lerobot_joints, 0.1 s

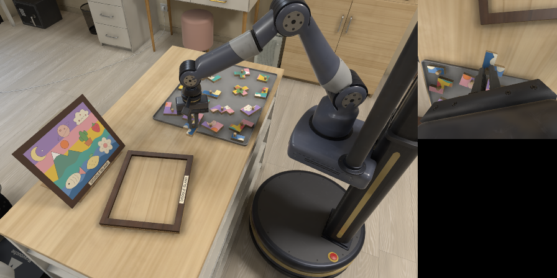R joints -36 48 71 0 62 86, 489 313 890, 0 0 -100, 76 65 -1, 11. Torso joints 476. Base. Camera 3 943 1645, 38 -58 -72, -84 -55 0
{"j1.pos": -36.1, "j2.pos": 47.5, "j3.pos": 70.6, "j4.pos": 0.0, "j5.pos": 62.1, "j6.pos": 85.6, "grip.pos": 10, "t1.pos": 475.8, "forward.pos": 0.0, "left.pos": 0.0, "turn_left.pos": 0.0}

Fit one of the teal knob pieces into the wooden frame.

{"j1.pos": -41.7, "j2.pos": 51.3, "j3.pos": 64.1, "j4.pos": 0.5, "j5.pos": 65.0, "j6.pos": 83.0, "grip.pos": 0, "t1.pos": 475.8, "forward.pos": 0.1, "left.pos": 0.0, "turn_left.pos": 0.0}
